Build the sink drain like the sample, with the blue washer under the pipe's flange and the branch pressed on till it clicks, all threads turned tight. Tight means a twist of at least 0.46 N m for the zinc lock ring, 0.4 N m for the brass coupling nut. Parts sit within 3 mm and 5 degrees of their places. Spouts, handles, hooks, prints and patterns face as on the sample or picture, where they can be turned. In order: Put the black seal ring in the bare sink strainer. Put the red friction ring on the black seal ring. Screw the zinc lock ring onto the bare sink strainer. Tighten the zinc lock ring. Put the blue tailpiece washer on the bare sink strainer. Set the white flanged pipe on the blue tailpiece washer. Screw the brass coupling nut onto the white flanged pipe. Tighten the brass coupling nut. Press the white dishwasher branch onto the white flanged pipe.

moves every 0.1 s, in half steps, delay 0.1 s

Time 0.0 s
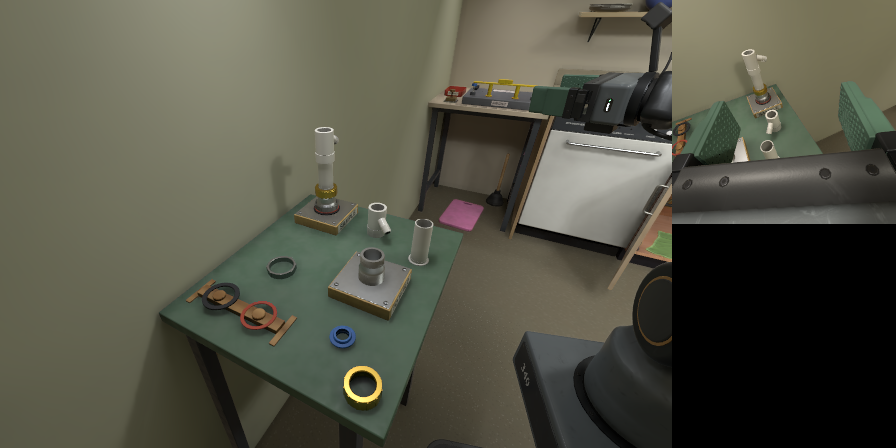C533 R587530392437506578577495563094e590497279

hold
R479508500499494499500
R446522497496486496500
R419536494494480495500
R403542494493476493500
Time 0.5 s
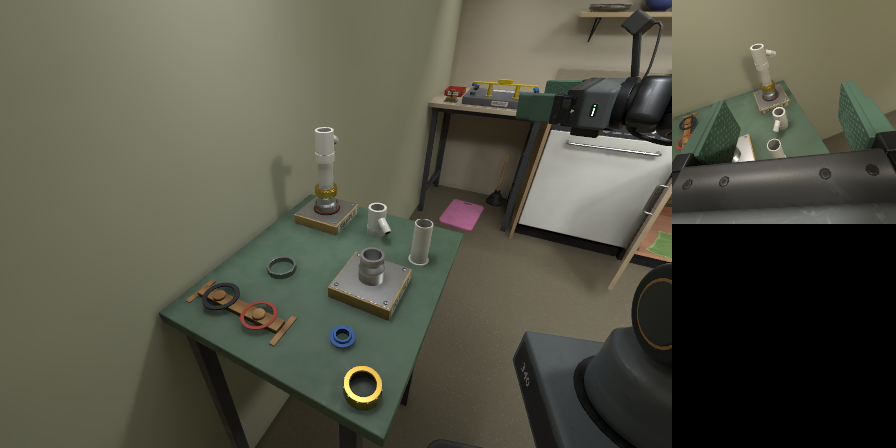C533 R579533392432509573573495568094e592497279

R398546494493472493500
R396546493491472492500
R395546491491472492500
R395546491494472492500
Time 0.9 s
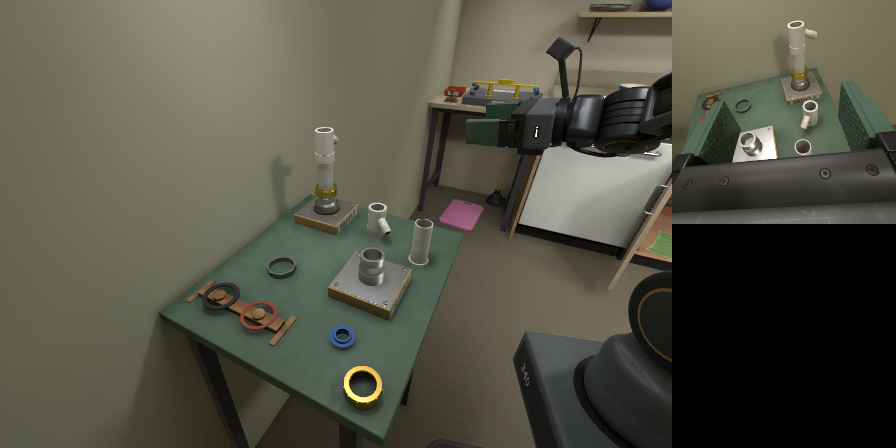C533 R557542390420517558558496581094e601494286

R396546493494470492500
R396546493495470490500
R396546493495472490500
R396546493495472490500
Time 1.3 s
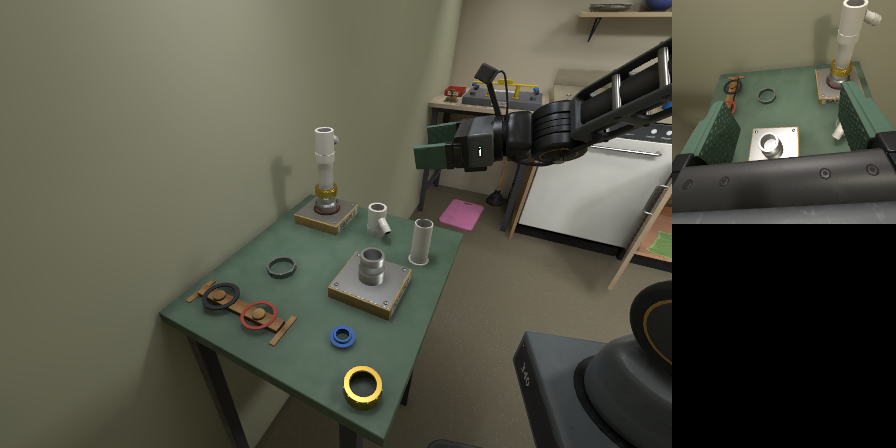C533 R535552389411525539539496592094e602492302

R398546491495472490500
R398546491495472490500
R399546490497474489500
R400548488497476489500
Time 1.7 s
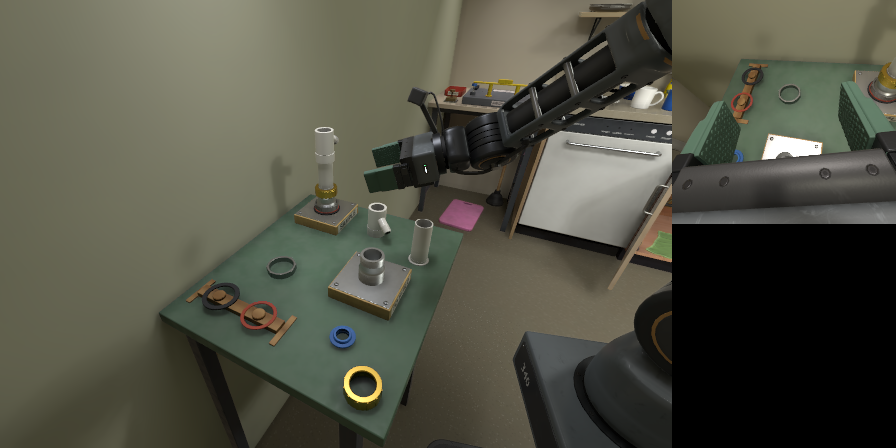C533 R512562387407533519520497598094e593493319

R401548484498480490500
R404552481499486489500
R407552478498490487500
R405552477498490487500
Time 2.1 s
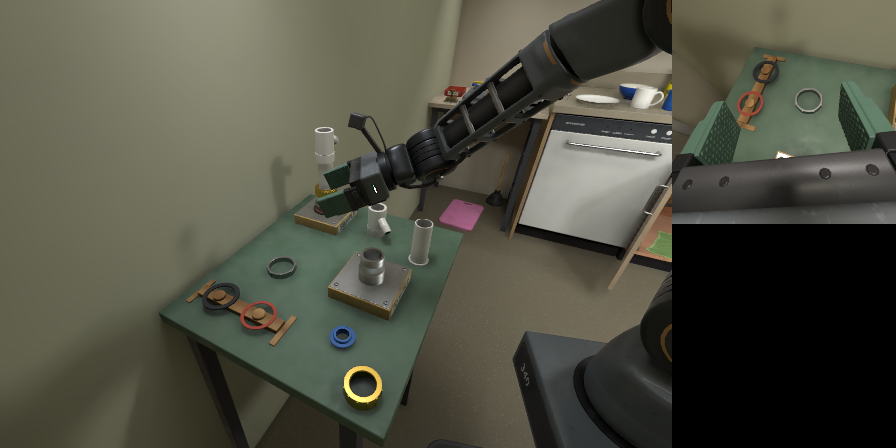C533 R491573384409541507506498600094e580498330

R405552477499490489500
R405552477499490489500
R407552478498490487500
R407554478499490486500
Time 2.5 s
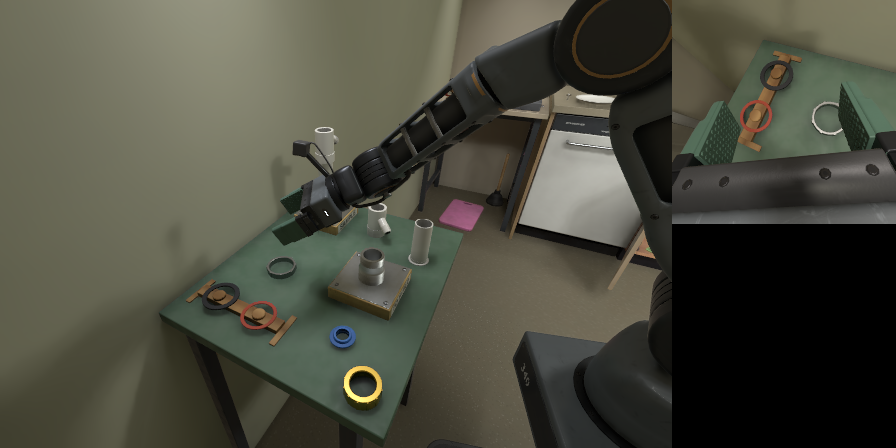C533 R470584378413549499498499600094e566506336

R405552477501490487500
R405552477499490489500
R408556479499490489500
R417562482501490490500
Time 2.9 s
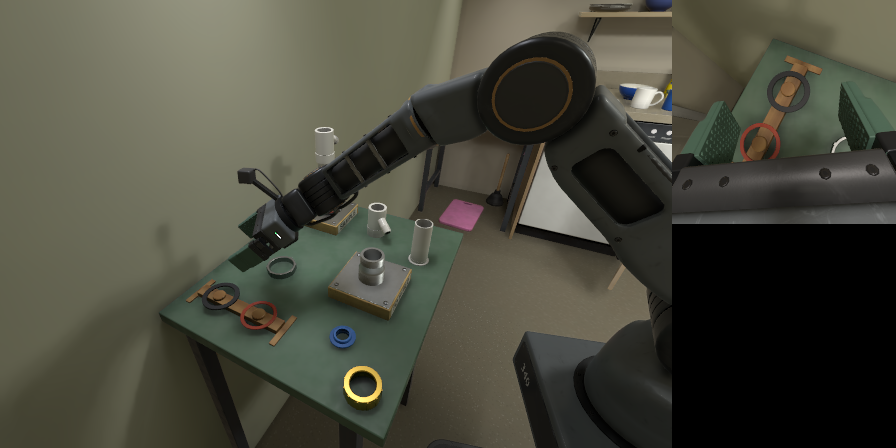C533 R450596373418557492490500600094e551518339

R440560486501494493500
R468552493501498496500
R487532499
R496514502
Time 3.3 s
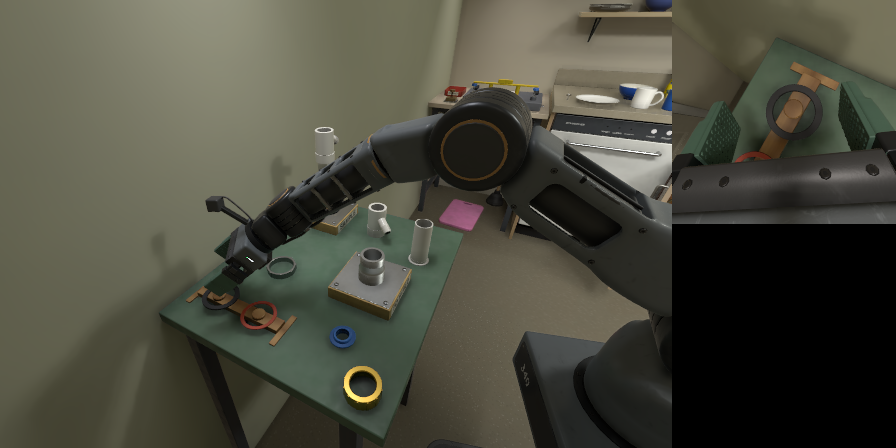C533 R439608371422561489486500599094e541532340

hold
hold
R500502500500500500494
R492518500
R482536500
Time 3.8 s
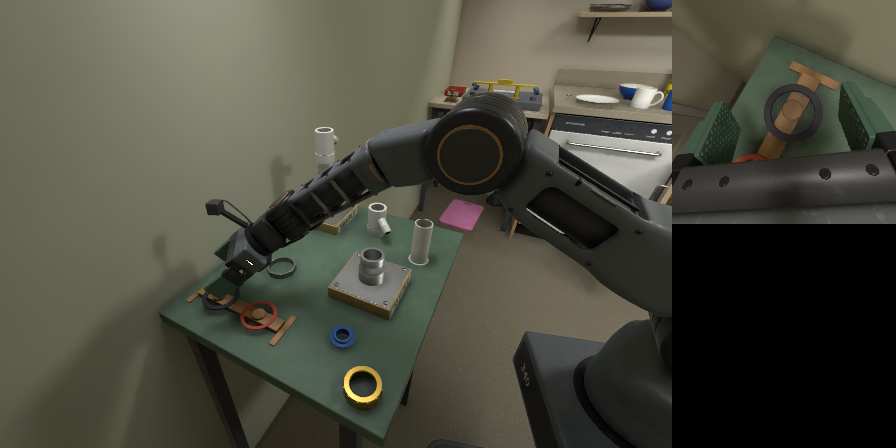C533 R439609371422561489487500599094e540533340

R479546500
R482546500
R489540501
R494532500
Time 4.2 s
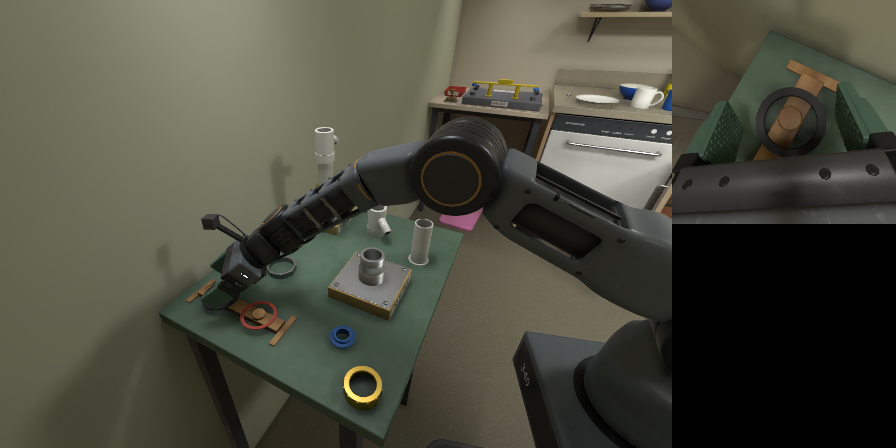C533 R435617371422561489486500599088e536541341

R499518501
R500506500
hold
R500498500500498500485
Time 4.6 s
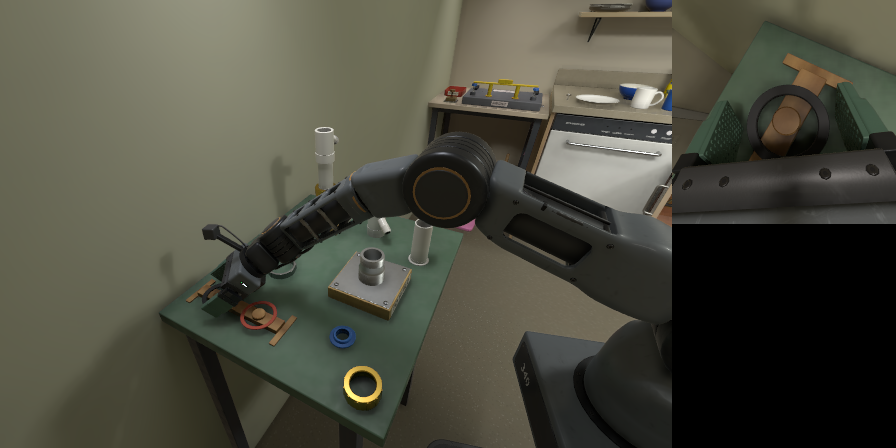C533 R434622371422561489486500599088e535545342

hold
R500500500500500500500
hold
hold
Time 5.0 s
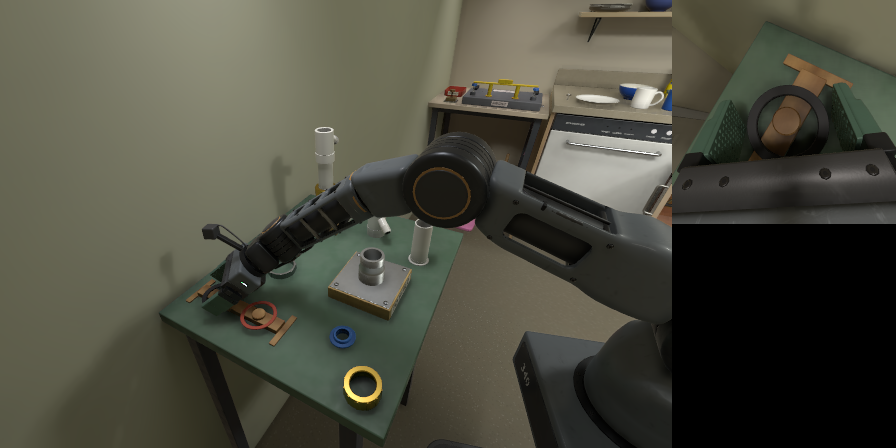C533 R434622371422561489486500599077e535545342

hold
hold
R500500500500500500497
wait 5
R507482501
R520462502500502500500
R547450507500504500500
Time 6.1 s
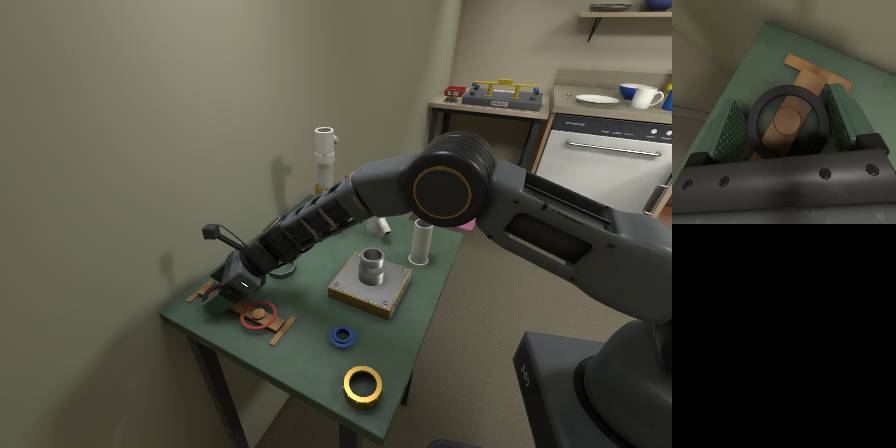C533 R435621371422561489486500599075e535544342

R574452510500504500500
R590458511500504500500
R598464510500506500500
R600470512500506500500
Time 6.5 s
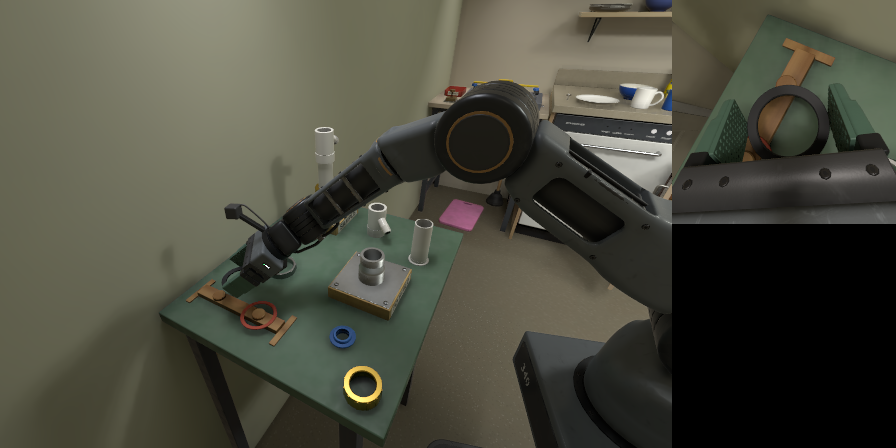C533 R449611373421561492489500599075e544528341

R601472513499506499500
R601474513499506499500
R603474512500506500500
R601472513500506500500
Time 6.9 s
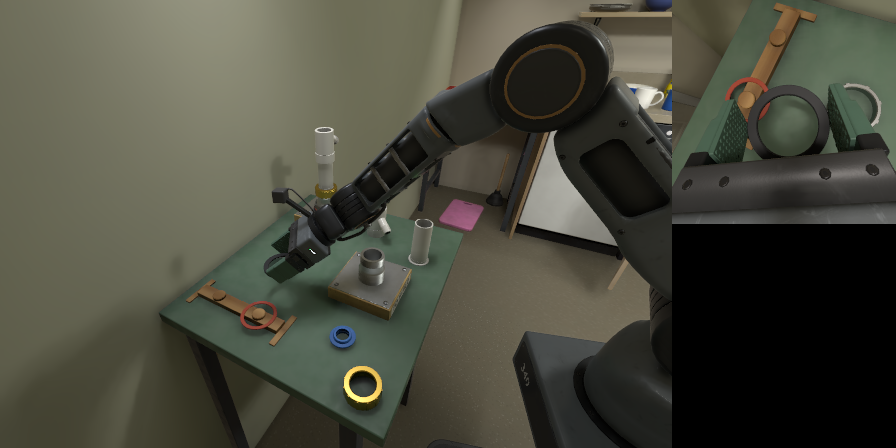C533 R471604375421561495494500600075e557514340

R601472513499506499500
R601474513499504499500
R601476513500506500500
R600484512500506500500
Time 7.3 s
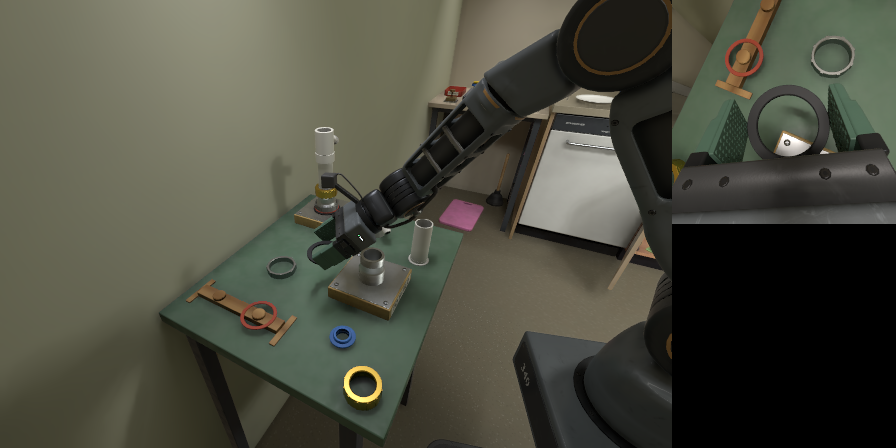C533 R493598378421561499499500600075e570505338

R593494511500506500500
R566510508
R536524505
R514520502
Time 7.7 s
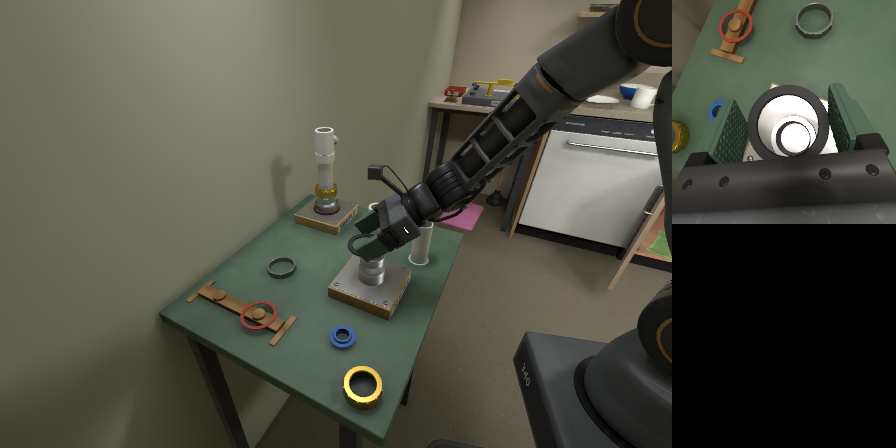C533 R511597380420560502503500600075e580500336

R504508501
hold
hold
R500514500
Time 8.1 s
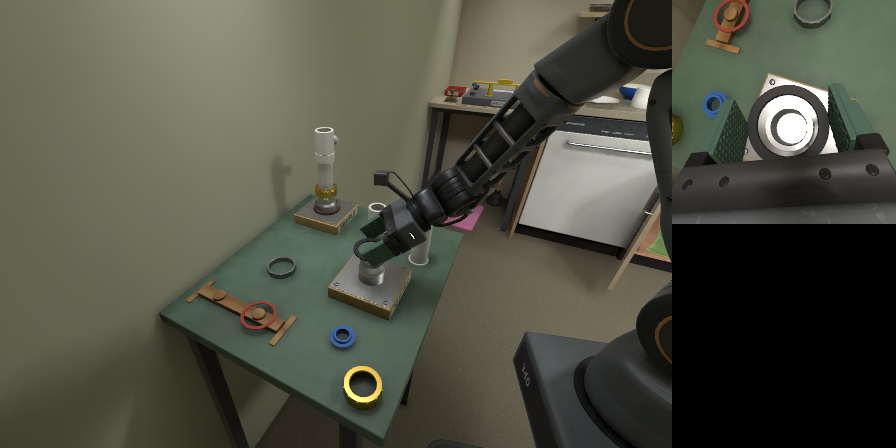C533 R513599381420561502502500600075e580501337

R503528500
R503536500
R501534499
R500528500
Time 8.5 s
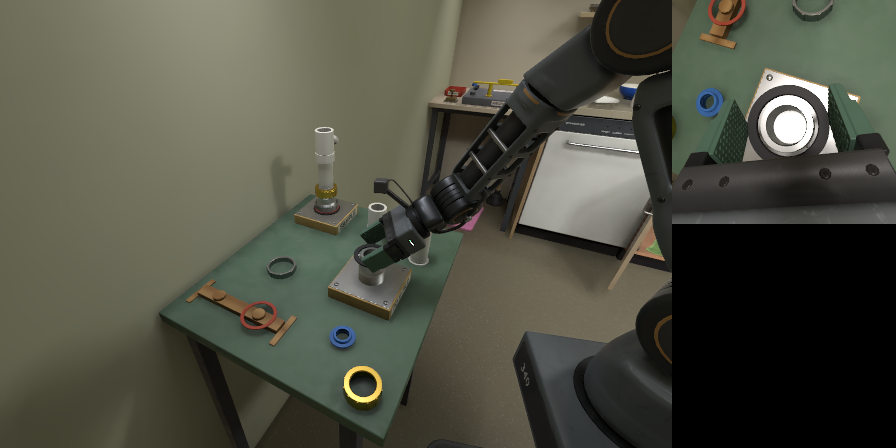C533 R514604381420561502502500600075e578503341

R500524500
R500520500
R500520500
R500520500
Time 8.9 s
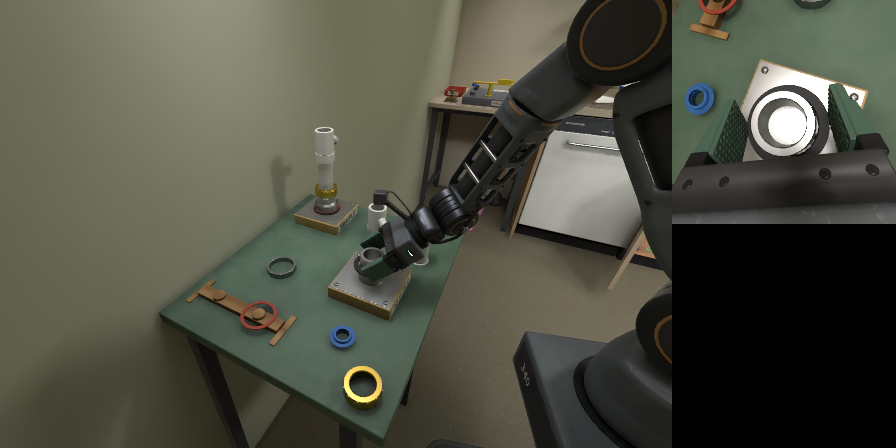C533 R514610380421561502503500600075e576506344

R500524500
R500524500
R500522500
R500512500
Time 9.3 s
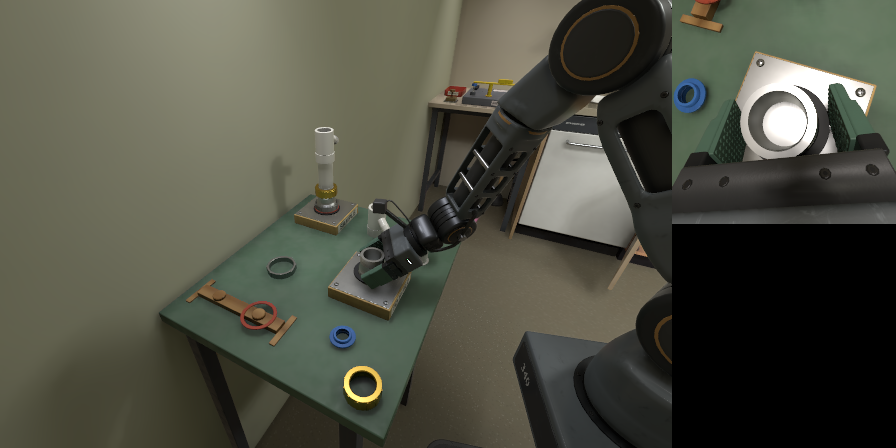C533 R513615381421561502503500600075e573509348

hold
hold
R500500500499500499513
hold
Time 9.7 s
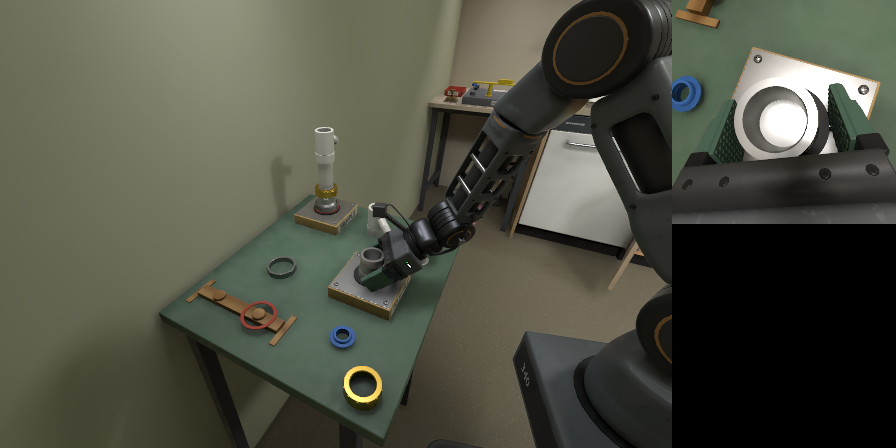C533 R514616381421561502503500600075e573510349

hold
hold
hold
hold
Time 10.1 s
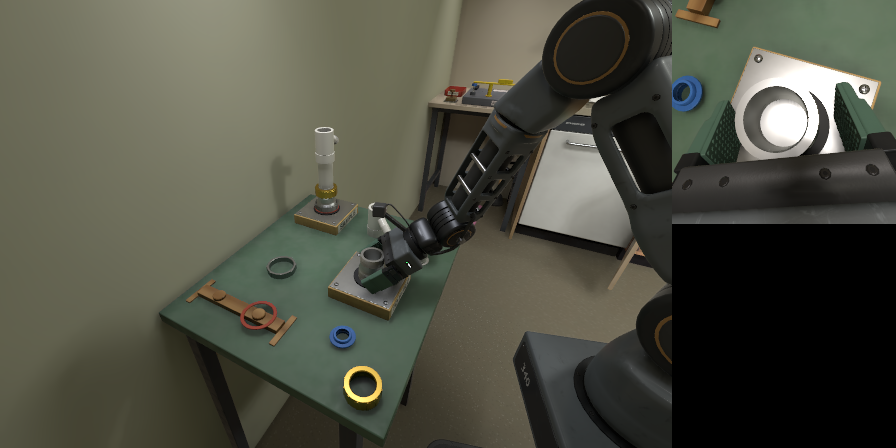C533 R514616380421561502503500600088e573510348

hold
hold
R500482500
R497458500
R488434495501502493500
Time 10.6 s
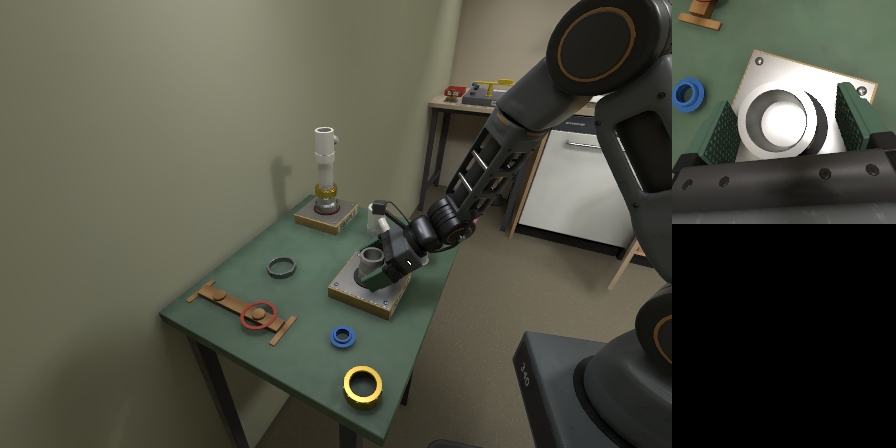C533 R514614381421561502503500600088e574509348

R475426489499502486500
R458452478497504476500
R445488475496506469500
R439512475500512467500
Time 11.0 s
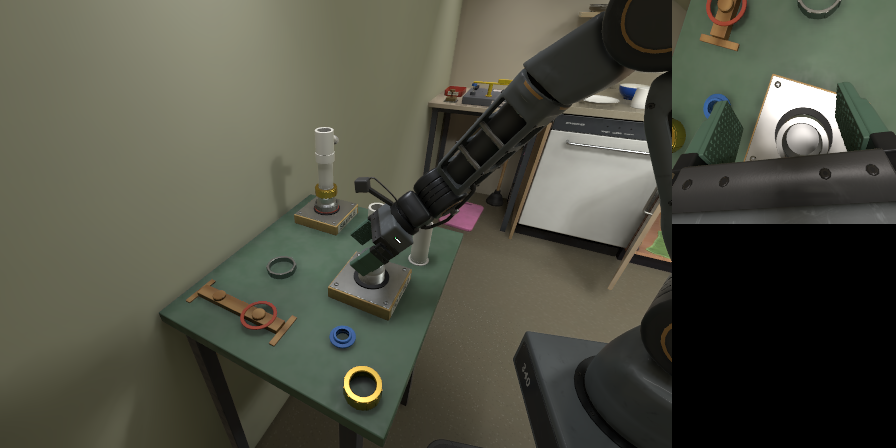C533 R507602377430571503505501600088e577501336

R442516478504520471500
R448514480507524480500
R452514481509524487500
R449512481512526495505
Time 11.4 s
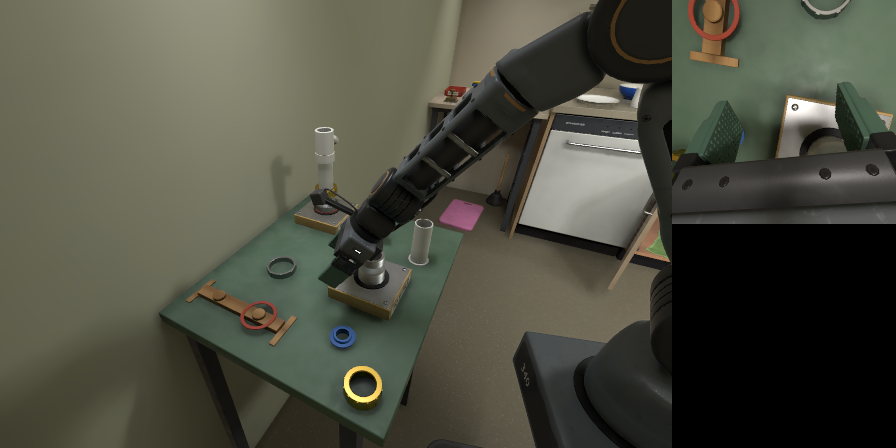C533 R495605372446583514519496598088e569502331

R442512480516528503500
R447510482515524511500
R454508485509520514500
R458504487507514517500
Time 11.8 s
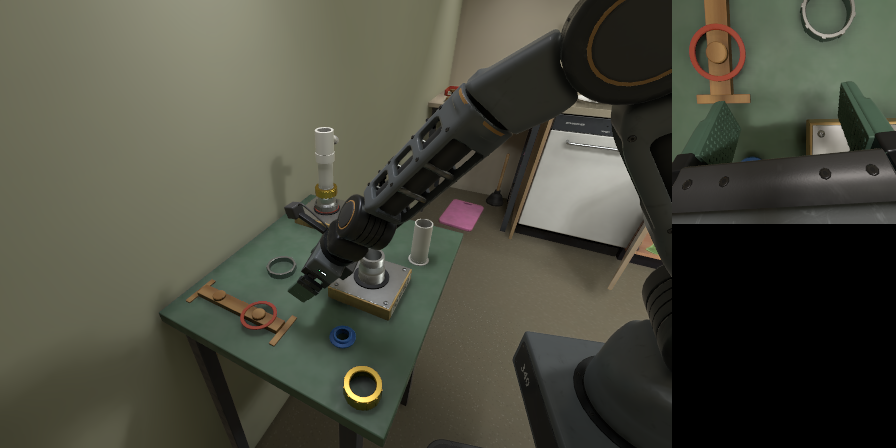C533 R483608368448579532537487592093e561505327

R457506482505512521500
R448508480503512527500
R436510475499510531500
R428514470497506530500
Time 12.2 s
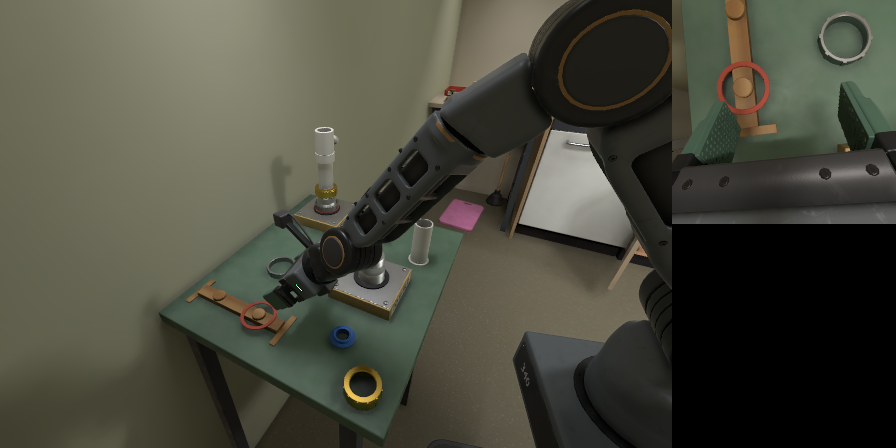C533 R473609365438568540547491588093e554509325

R432520471497502524500
R449524479498500514500
R471524487
R490514496
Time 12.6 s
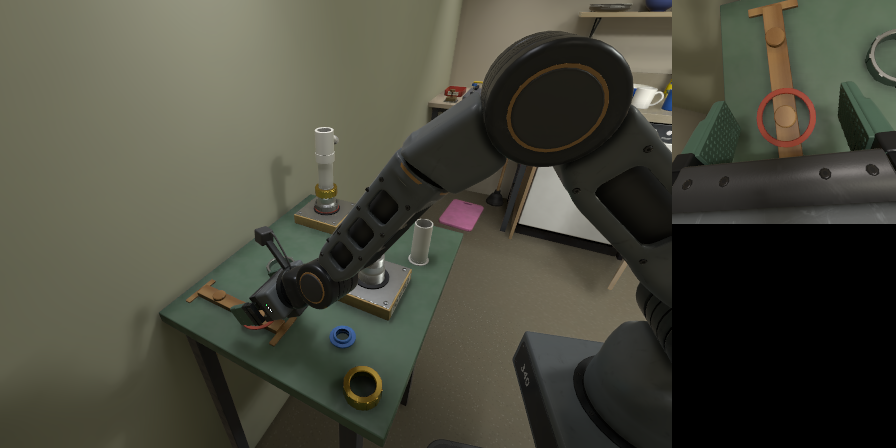C533 R460614359430559540549500587093e545517324

R499504499
hold
hold
R494510503500500500489
R489520506
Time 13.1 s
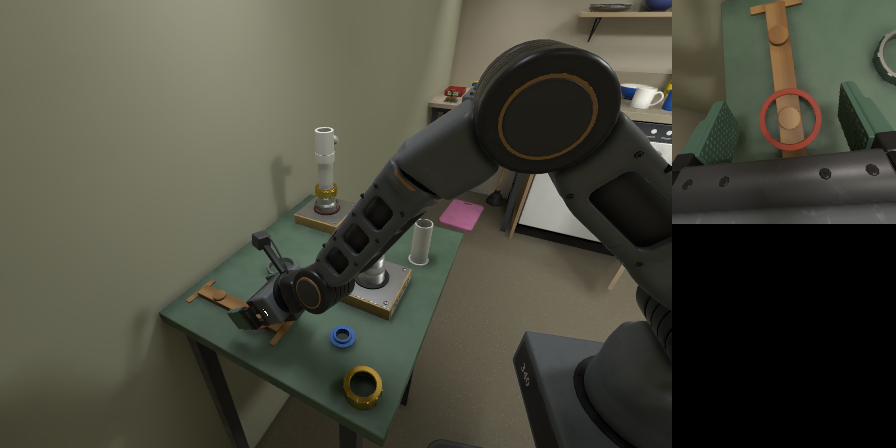C533 R459615359430559540549500587093e543519323

R489528506
R493528505
R496524502
R499518501
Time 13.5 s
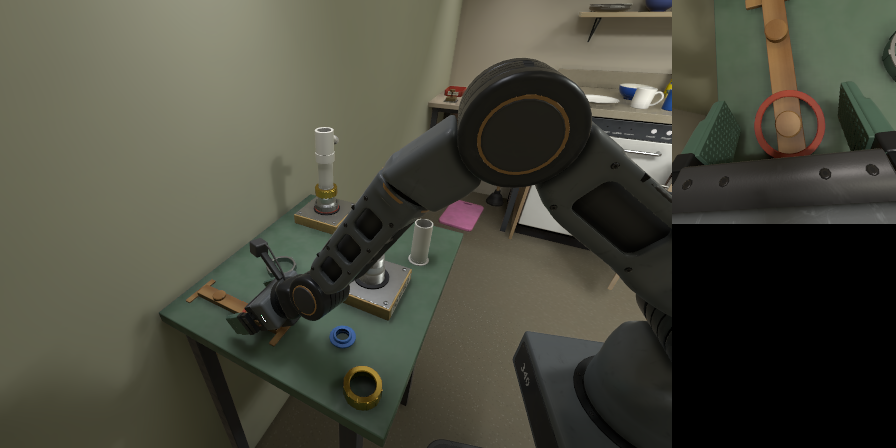C533 R457620360430559540549500587093e540523325

R500510500
R500504500
hold
R500500500500500500489
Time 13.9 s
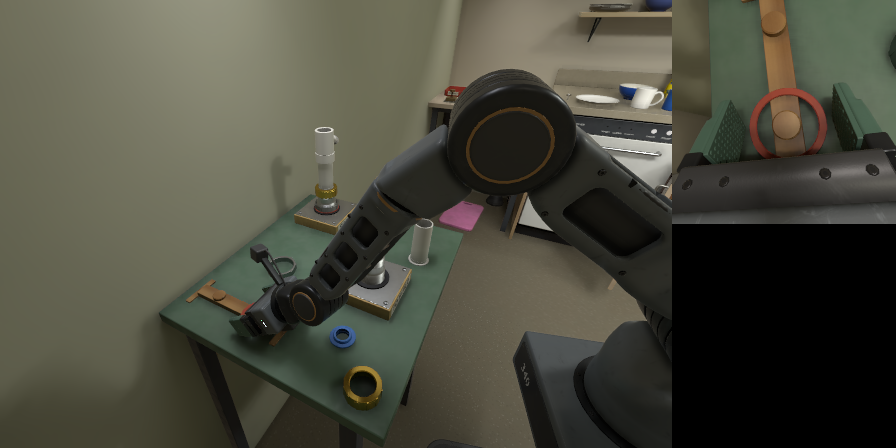C533 R457623360430559540549500587082e539525325

hold
hold
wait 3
R500500500500500500506
hold
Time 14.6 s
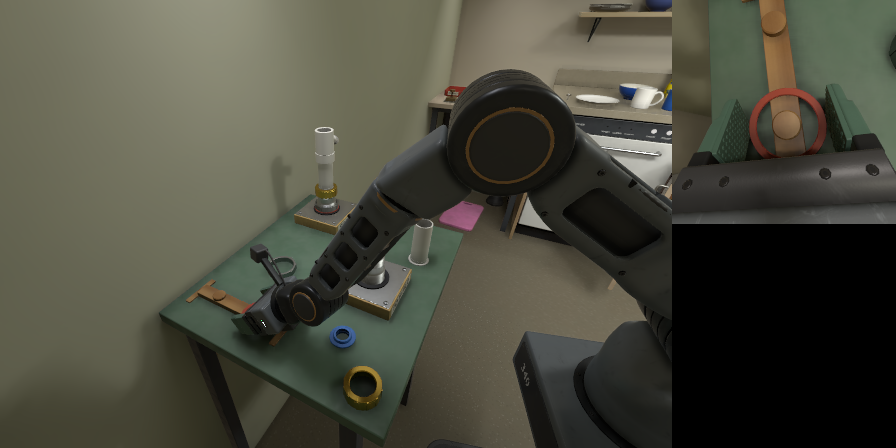C533 R457623360430559540549500587071e539525325

hold
hold
R500500500500506500500
R501500501500516500500
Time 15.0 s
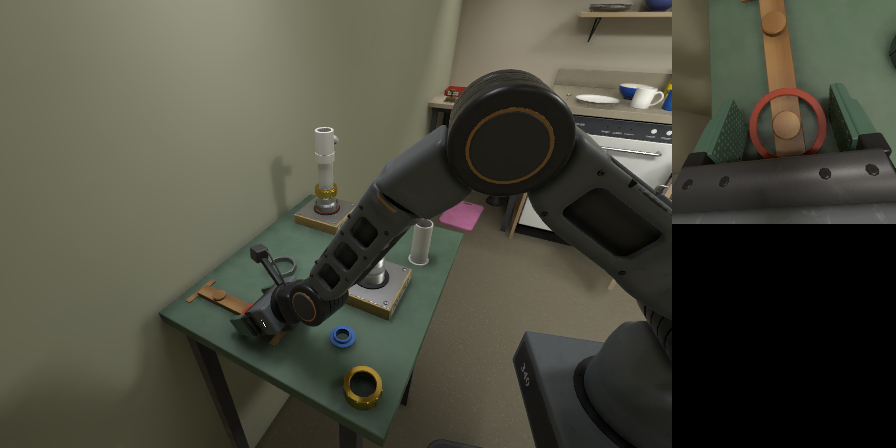C533 R457623360430559540549500587077e539525325

R501500501500522500500
R503500503500524500500
R501500501500518500500
hold
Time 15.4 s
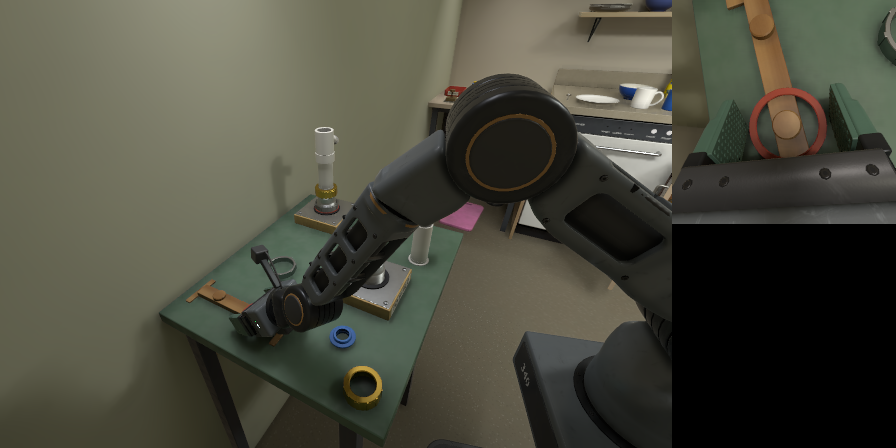C533 R457623361436559550561500579077e538526323

hold
hold
R500500500500500500492
hold
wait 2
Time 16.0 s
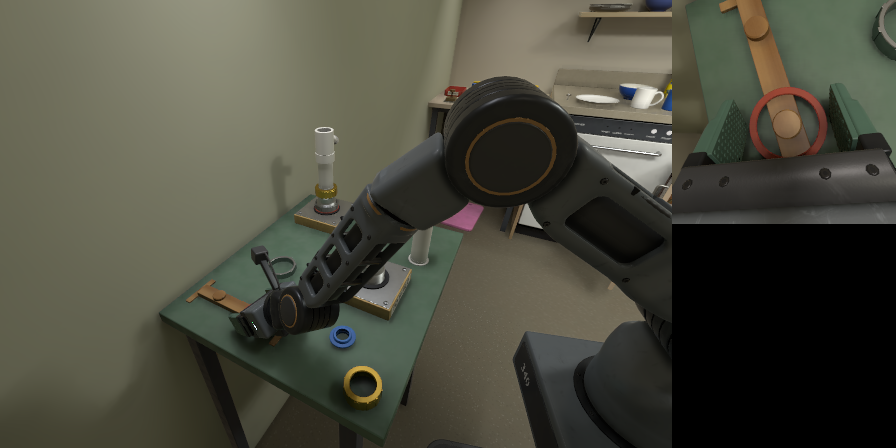C533 R457623361438559552564500577077e537526322

hold
hold
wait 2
R500496500
R500492500
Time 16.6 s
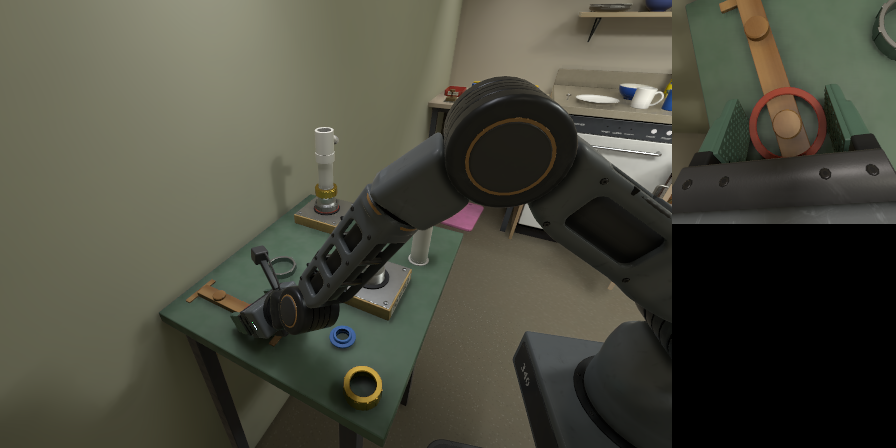C533 R457623361438559552564500577070e537526322

R500490500
R501488501
R503474503500502500500
R509460505500504500500
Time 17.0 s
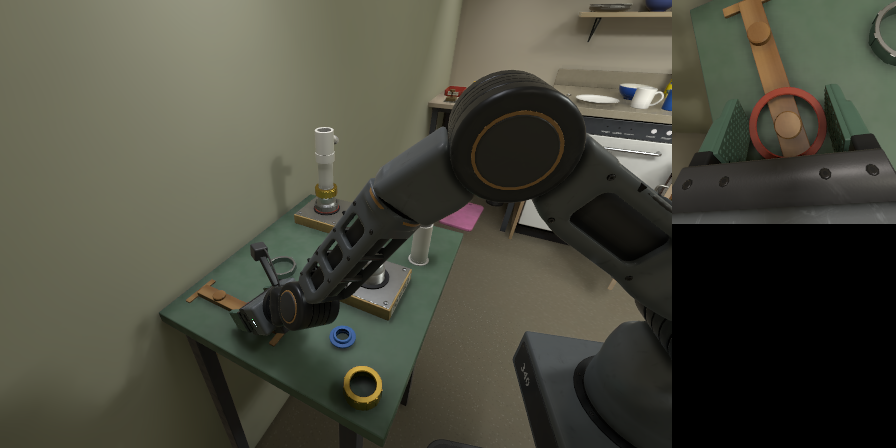C533 R457620361438559552564500577070e538525322

R530446511500512500500
R555438523500520500500
R574442532500526500500
R585454537500530500500
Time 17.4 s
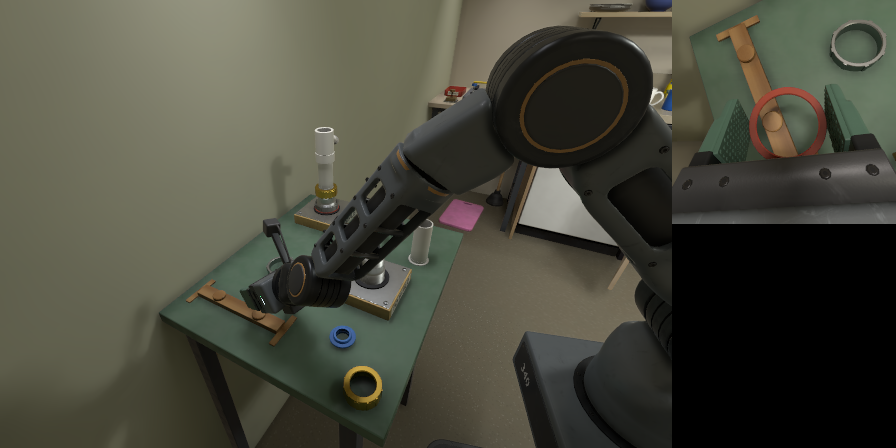C533 R466608364443559558572501569070e545516321

R593464538501534499500
R597468539501536499500
R598470540500536500500
R597470539500534500500
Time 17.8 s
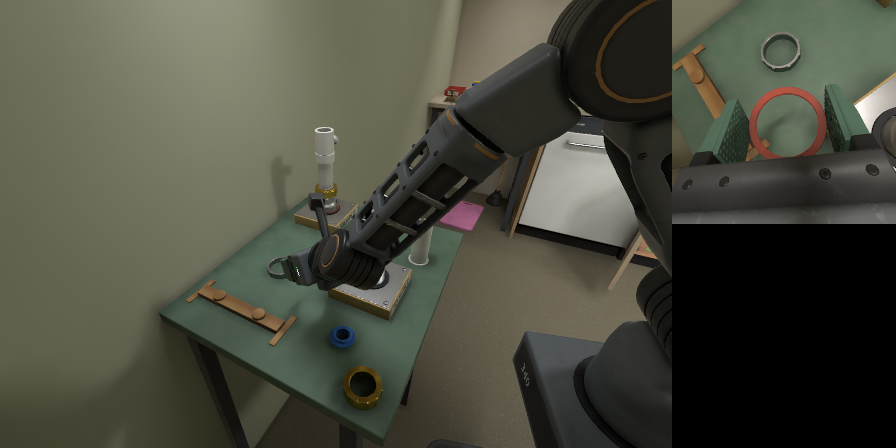C533 R486600372459559570587500550070e556507320

R598472537501536499500
R597478536501536499500
R594496536500534500500
R584514532500530500500
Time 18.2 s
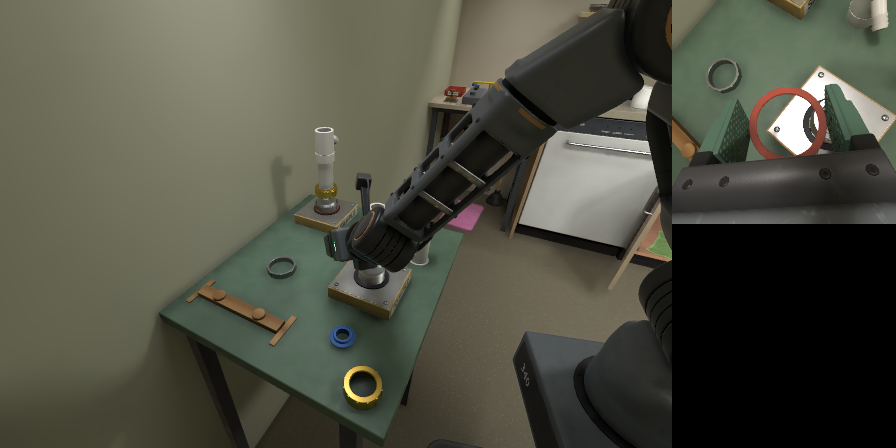C533 R507595380478559578596500527070e566501320

R555528520501520499500
R525534509501510499500
R507524504
hold
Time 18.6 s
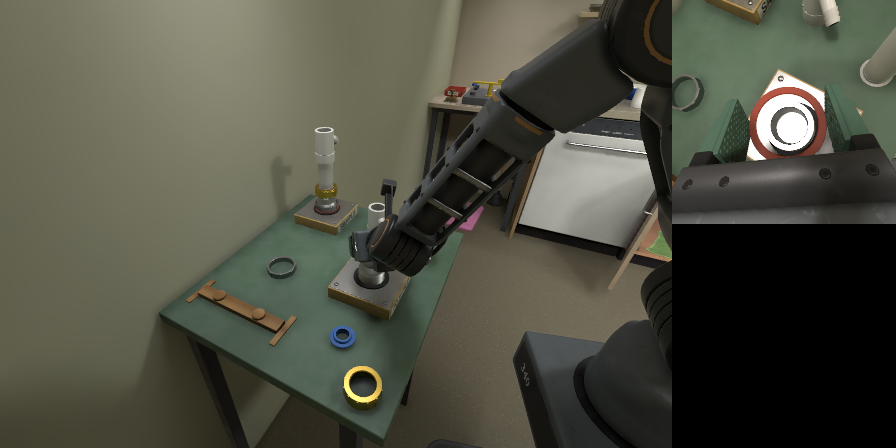C533 R516601383488558580599500515070e565501322

hold
R499500499
hold
hold
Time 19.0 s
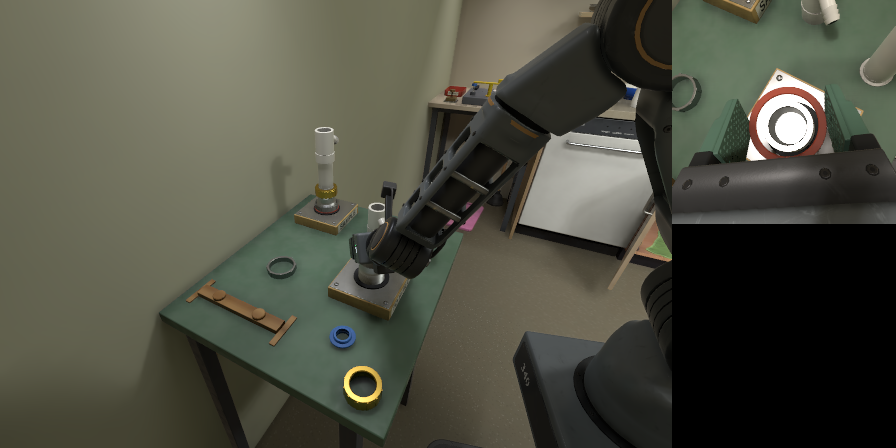C533 R516601383488558580599500514070e565502323

R500514500
R500528500
R500532500
R500530500
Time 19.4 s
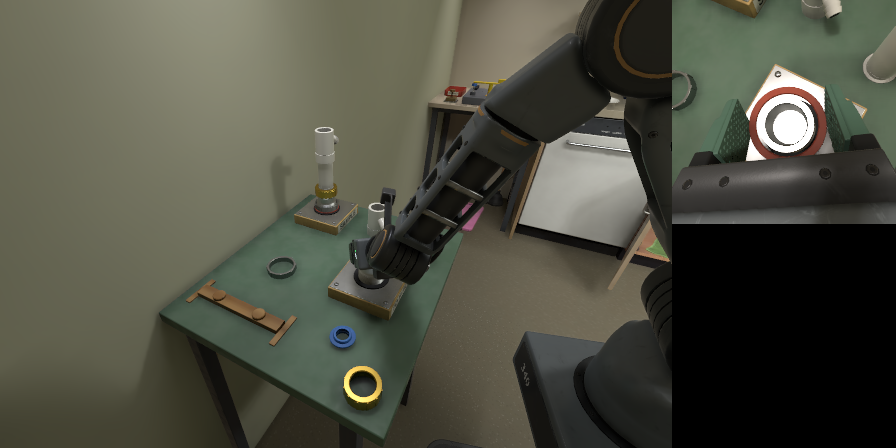C533 R516605383488558580599500514070e562504324

R501526499
R500522500
R500518500
R500520500
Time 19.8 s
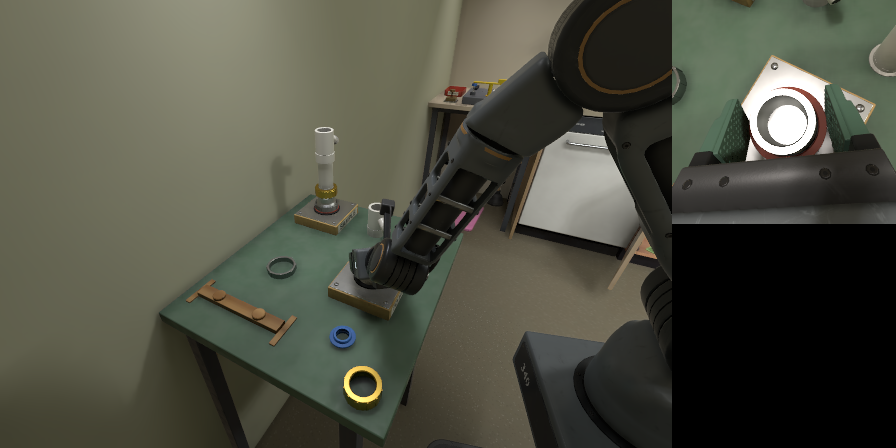C533 R516611383488558580599500514070e558507326

R500522500
R500522500
R501514499
hold
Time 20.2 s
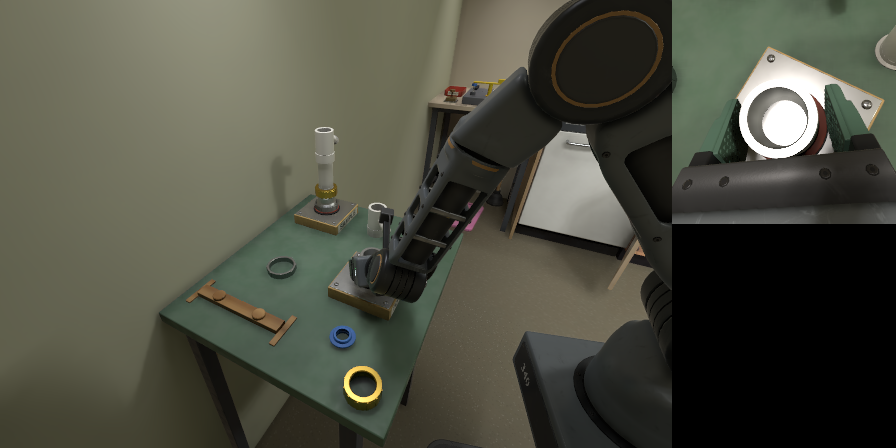C533 R516615383488558580599500514070e555509327

hold
hold
R500500500500500500513
hold
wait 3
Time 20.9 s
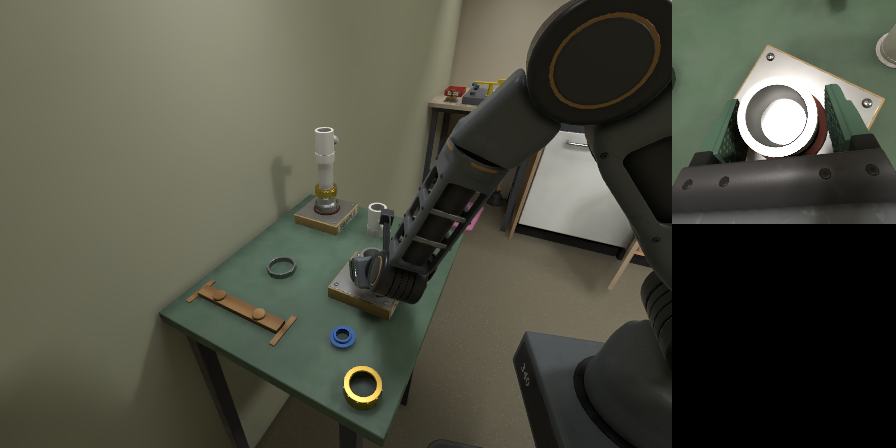C533 R517615383488558580599500514073e555510327

hold
hold
hold
R499476501500498500500
R499450501500496500500
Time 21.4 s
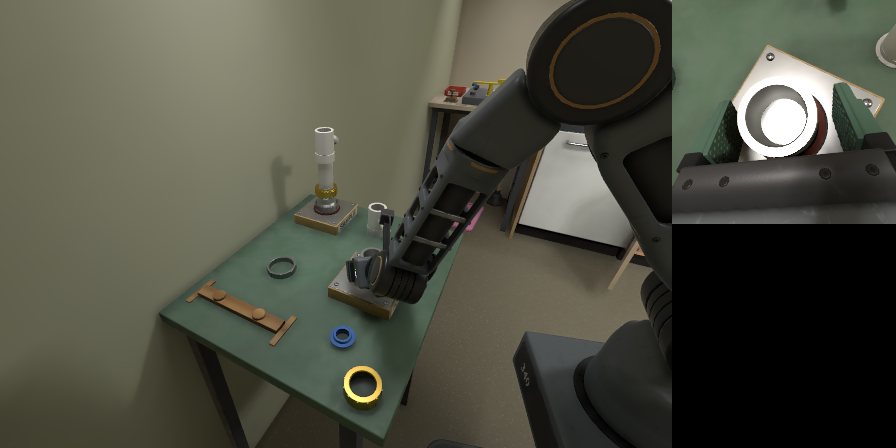C533 R516615383488558580599500515083e555510327

R497424500500494500500
R490412502500494500500
R458428511500490500500
R426462519500488500500
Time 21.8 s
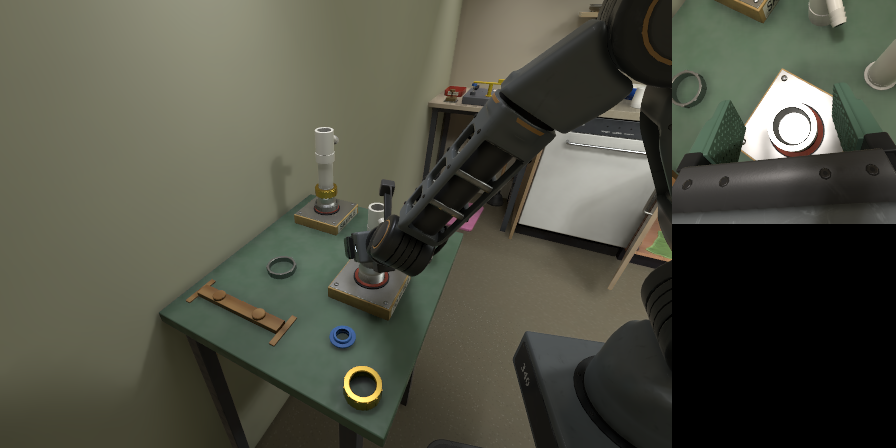C533 R515598384484558580598500519083e566502323

R405494525500488500500
R399514525500488500506
R397524525501486501500
R395526527501486501500
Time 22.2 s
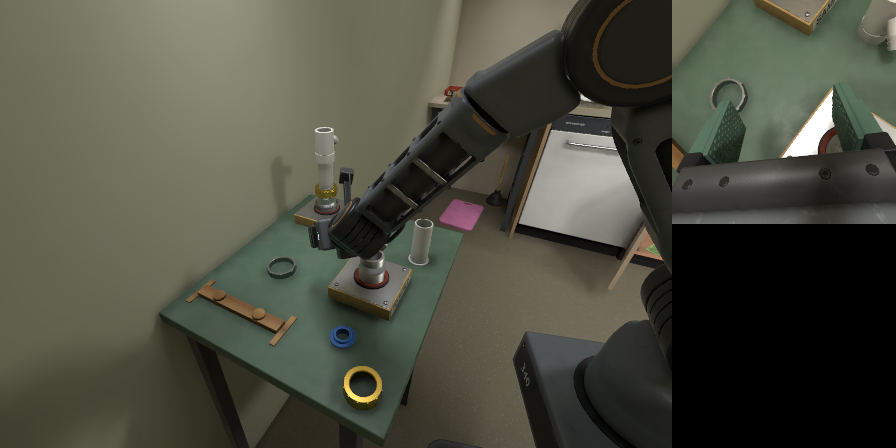C533 R494597389477558578596500528083e560505325

R397526525500488500500
R401528524500488500500
R412544520501488501500
R431560516501492501500
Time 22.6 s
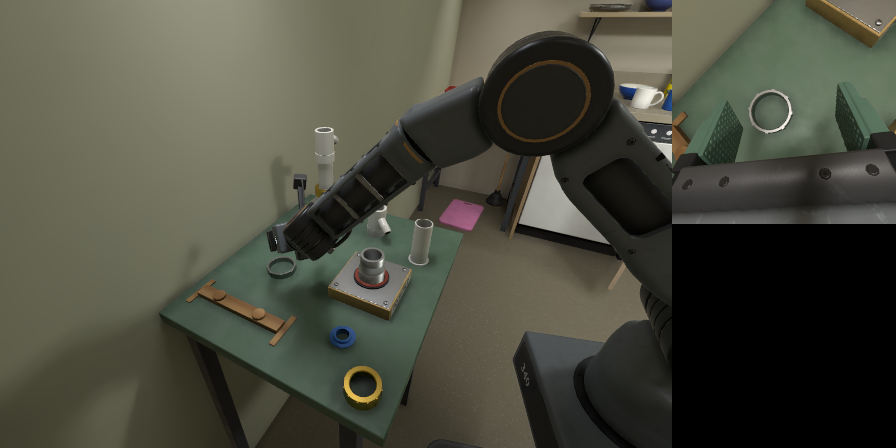C533 R473603395470558576593500537089e547517330

R459560509
R485550502500496500500
R497528500
hold
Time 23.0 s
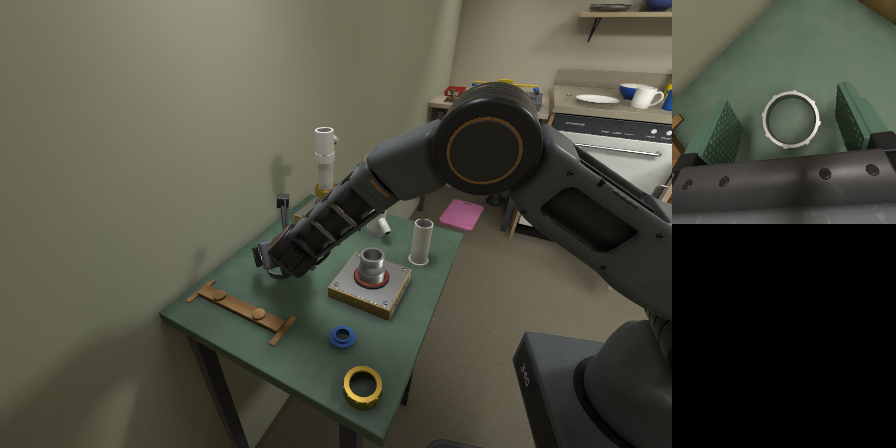C533 R465615396468558575592499540089e539529333

hold
hold
R497512506499502501492
R495524512
R495530512500500500500
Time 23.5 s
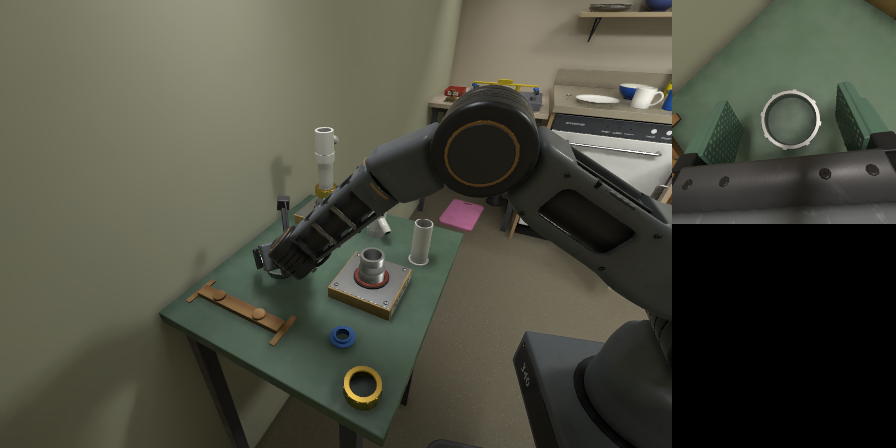C533 R465616397468558575592500539089e538530334

R498530509
R499530504
R500524500500500500482
hold
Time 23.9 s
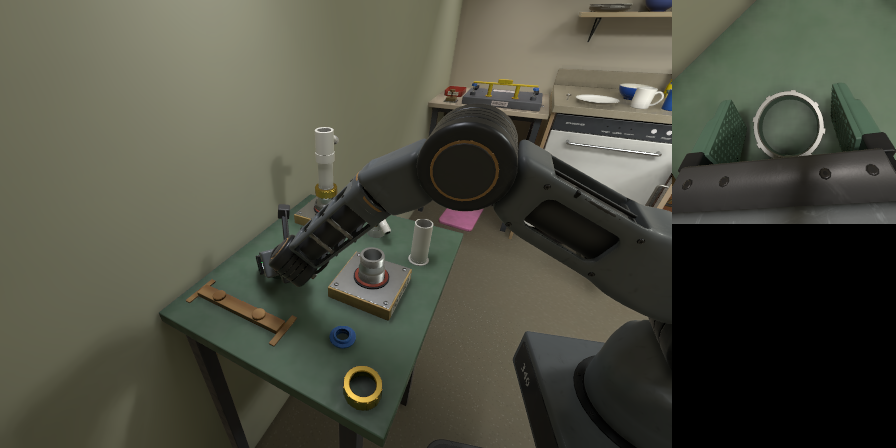C533 R464622399468558575592500539081e536536335

R500500500
hold
R500498500
R500498500501500501496
